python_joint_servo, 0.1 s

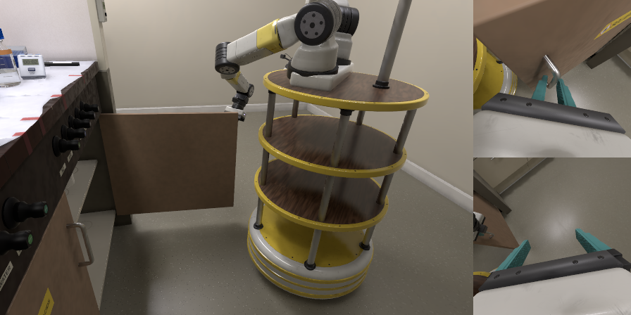R joints 55 49 -4 121 104 33 3, 450 -455 719, 57 15 -81, 26 -97 0, 110. L joints 0 111 53 73 70 -94 171, 518 -44 540, 7 57 -82, 99 -12 0, 24. Camera -164 1113 1102, 42 -78 -46, -87 -49 5
right.servo_j([0.968, 0.855, -0.067, 2.106, 1.819, 0.584, 0.059])
right.gripper.move(0.110)
left.servo_j([-0.007, 1.930, 0.917, 1.277, 1.213, -1.634, 2.978])
left.gripper.move(0.024)

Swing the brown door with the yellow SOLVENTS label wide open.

right.servo_j([0.968, 0.855, -0.067, 2.106, 1.819, 0.585, 0.059])
left.servo_j([-0.009, 1.928, 0.920, 1.278, 1.216, -1.634, 2.976])
